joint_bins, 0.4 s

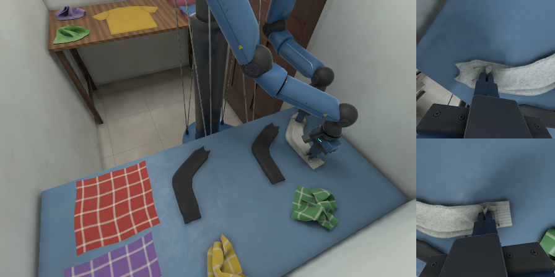R joints -32 28 50 0 -77 -47, 506 53 770, 0 0 -100, 98 -19 0, 3. L joints -11 -12 101 0 -88 36, 351 163 772, 0 0 -100, 42 -91 0, 3. Torso joints 739. Base. Camera 612 -556 1444, -48 37 -79, 58 81 2

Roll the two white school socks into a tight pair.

130 132 121 128 131 126 80 132 126 129 127 128 124 65 128 128 128 128
